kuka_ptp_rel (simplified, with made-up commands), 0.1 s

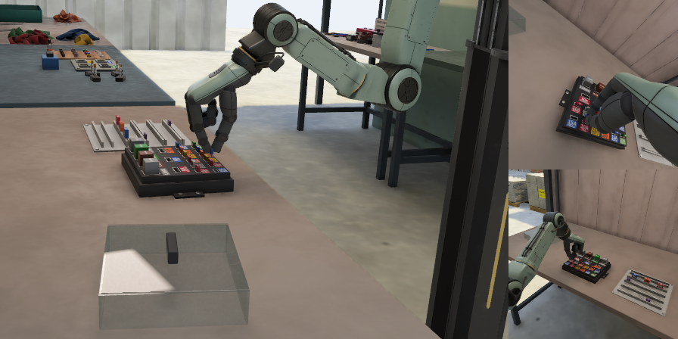R joints -30 4 115 -14 -86 19, 524 222 935, -2 -3 -100, 99 13 -3, 0, tips 19 45 148, 22 63 150, 8 54 76, -14 51 67. Torso joints 725. Base. Camera 464 1461 1269, -2 -96 -29, -100 1 6

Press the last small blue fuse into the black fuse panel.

PTP_REL {A1 -0.57, A2 -0.19, A3 -0.72, A4 -0.31, A5 0.75, A6 0.73}
